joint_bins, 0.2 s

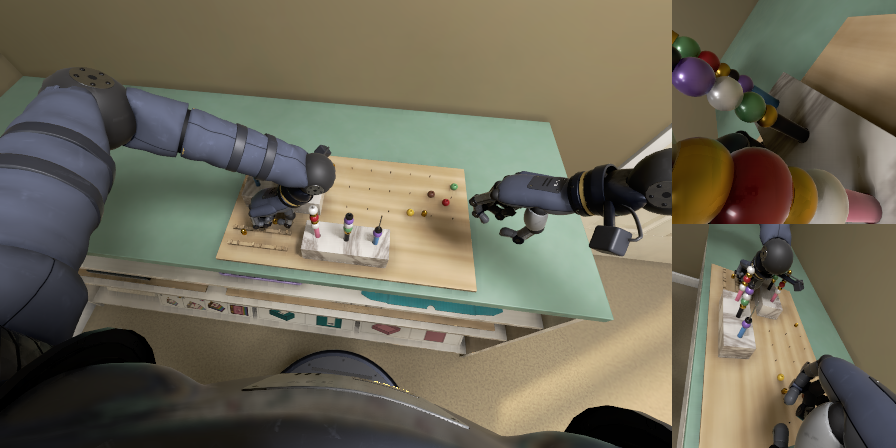R joints 85 78 -97 128 91 -45 -9, 404 -221 161, -5 4 -100, 57 82 0, 11, tips 17 29 106, 17 66 108, 6 44 74, -10 40 66, -21 39 59. L joints 82 25 -120 97 73 -97 156, 442 202 6, -19 4 -98, -16 -99 0, 4, tips 17 -32 106, 18 -58 108, 7 -43 74, -10 -40 66, -21 -39 60. Torso joints 714. Base. Head 8 60. Camera 116 9 609, 50 7 -86, 14 -99 0

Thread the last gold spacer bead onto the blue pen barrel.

128 128 128 128 128 128 128 28 128 128 128 128 128 128 128 128 128 128 128 128 128 128 128 128 128 128 128 128 128 128 0 129 125 127 129 131 126 128 128 126 128 129 126 128 128 127 128 128 128 128 128 128
